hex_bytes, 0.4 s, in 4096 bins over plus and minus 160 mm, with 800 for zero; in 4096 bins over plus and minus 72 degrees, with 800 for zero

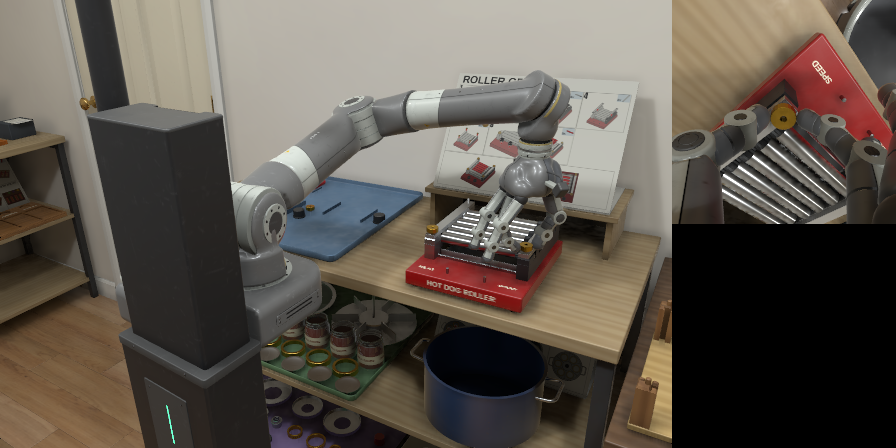R 353 497 1049, 0 100 0, -98 0 -20, 25, tips 0 -26 176, 30 95 176, 0 23 178, -30 94 177. Base. Camera 620, -2 39 92, 100 5 0

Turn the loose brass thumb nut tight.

81080280880580827CD1C8008008008008787CB80080F8018008757CC800800800
